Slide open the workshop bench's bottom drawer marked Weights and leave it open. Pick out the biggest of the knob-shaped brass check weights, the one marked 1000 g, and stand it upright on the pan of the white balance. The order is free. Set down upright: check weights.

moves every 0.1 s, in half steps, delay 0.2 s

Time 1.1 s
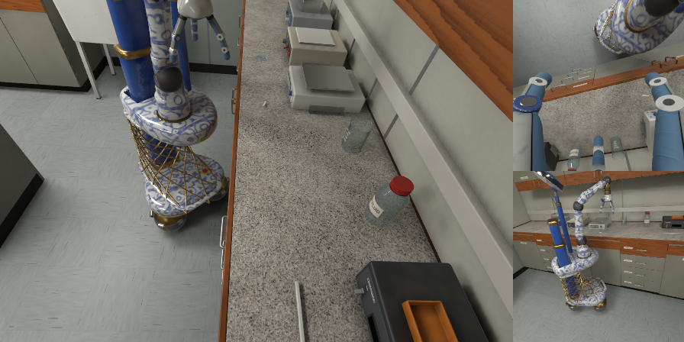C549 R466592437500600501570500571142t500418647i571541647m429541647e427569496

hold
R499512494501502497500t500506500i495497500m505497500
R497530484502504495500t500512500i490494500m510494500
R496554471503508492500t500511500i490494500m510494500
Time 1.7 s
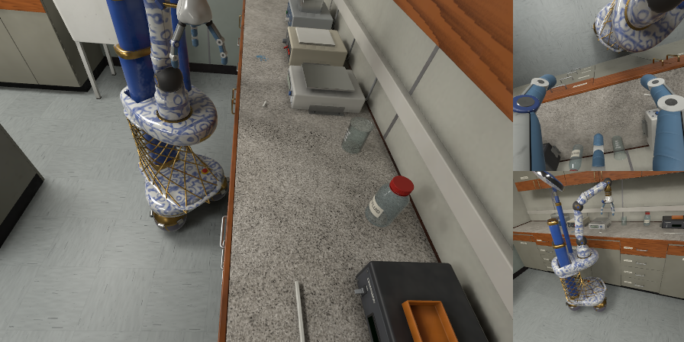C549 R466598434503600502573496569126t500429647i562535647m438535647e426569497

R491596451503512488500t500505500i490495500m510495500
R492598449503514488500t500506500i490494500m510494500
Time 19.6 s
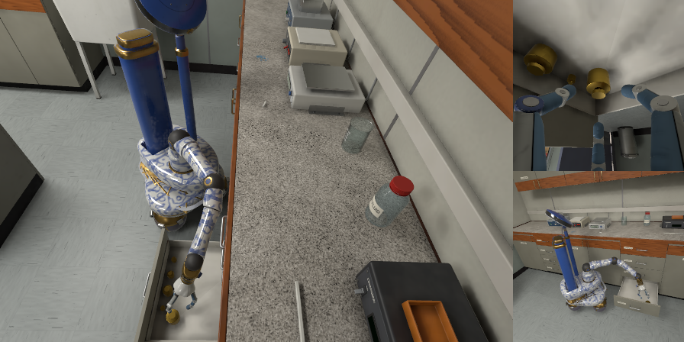C549 R438827336470587460543475413076t500454646i540523647m460523647e472737434

R483540477
R485542476
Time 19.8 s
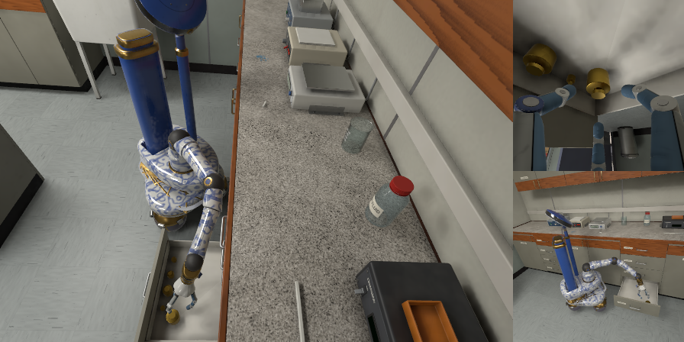C549 R437829335469587460543475413076t500454646i540523647m460523647e469741432

R486544478
R487538480
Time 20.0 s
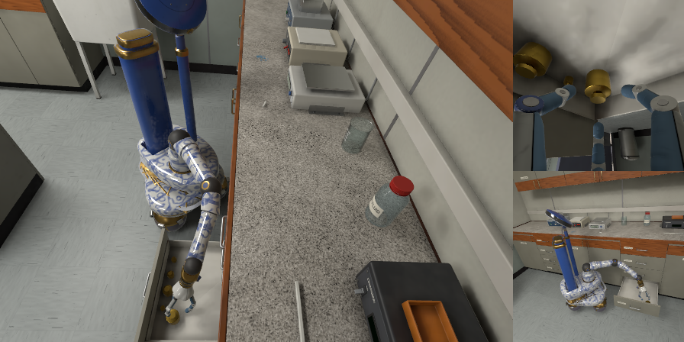C549 R435833333469587461543476413076t500454646i540523647m460523647e466746430

R488530483
R491524489t500503500i498498500m502498500
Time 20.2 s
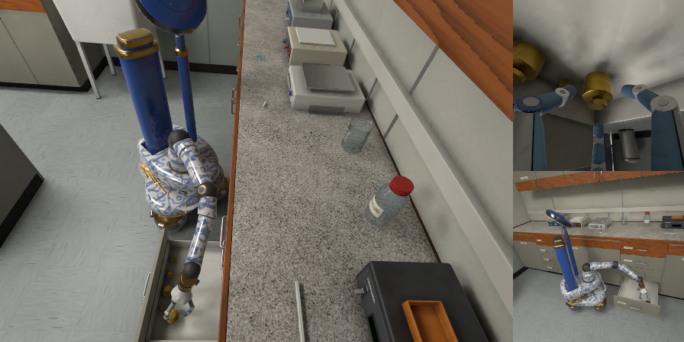C549 R434839330469587461543476413076t500454646i540523647m460523647e462750428

R495516494t500505500i496497500m504497500
Rt500505500i496497500
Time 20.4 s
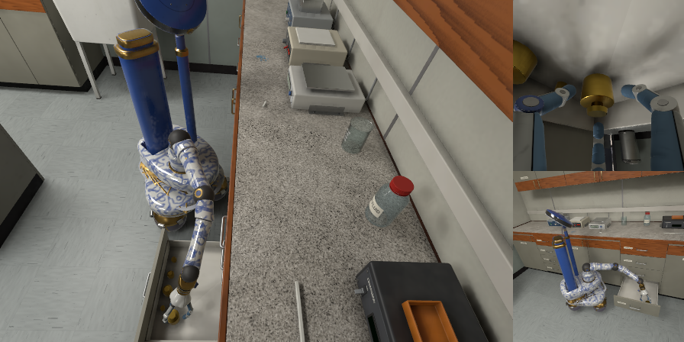C549 R433841329469587461543476413076t500454646i540523647m460523647e459753427

Rt500505500i495498500m504498500
Rt500505500i495498500m505498500
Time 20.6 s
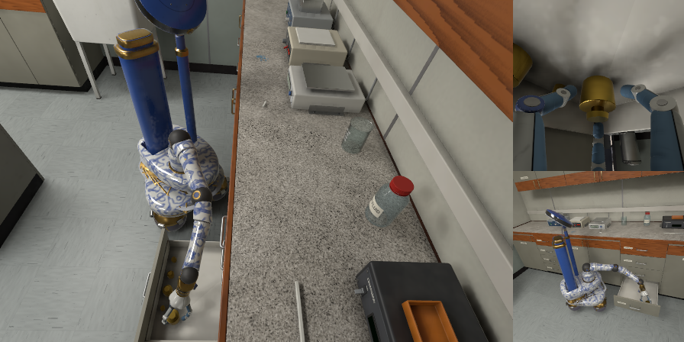C549 R432842328470587460543475413070t500458647i538521647m462522647e458754427

Rt500505500i495497500m505498500
Rt500505500i495497500m504498500
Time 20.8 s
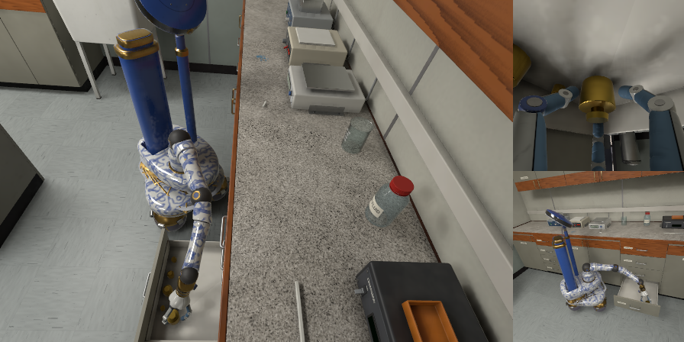C549 R432842328470587460543475413065t500460647i535520647m464521647e458754427

Rt500505500i495497500m504497500
Rt500499500i495497500m504497500
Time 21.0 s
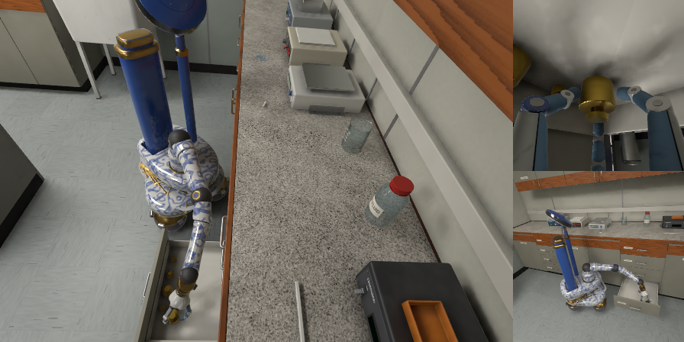C549 R432842328470587460543475413059t500463647i532519647m467519647e458754427

Rt500499500i495497500m504497500
Ri499500500m505498500
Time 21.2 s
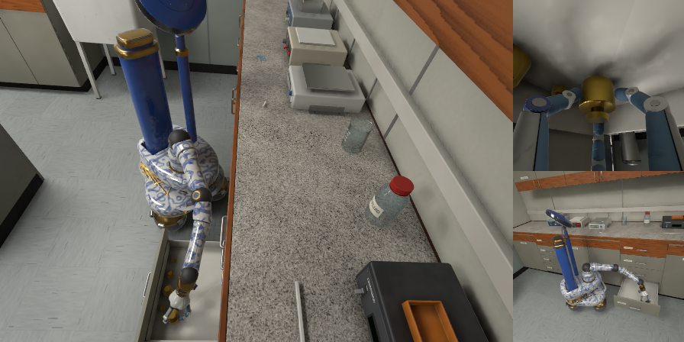C549 R432843328470587460543475413054t500465647i529517647m469518647e458754427

Rm505498500
Rm505498500
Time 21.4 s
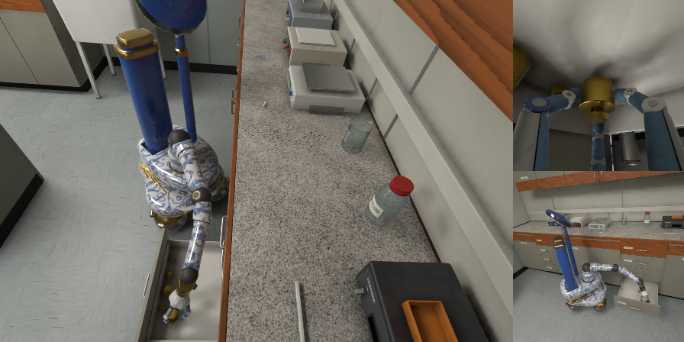C549 R433842328470587460543475413052t500463647i528516647m472516647e458754427

Rt500506499i492495498m506496498
Rt500517495i478487491m519488491
Rt500527489i466480481m531482481
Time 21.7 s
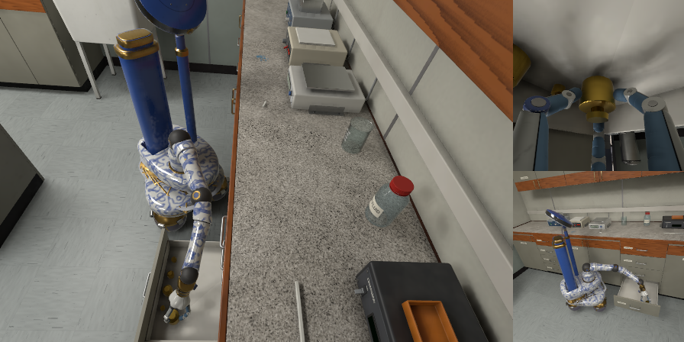C549 R432842328470587460543475413050t500464647i528517647m474515647e458754427

Rt500529487i464479477m535480477
Ri466479478
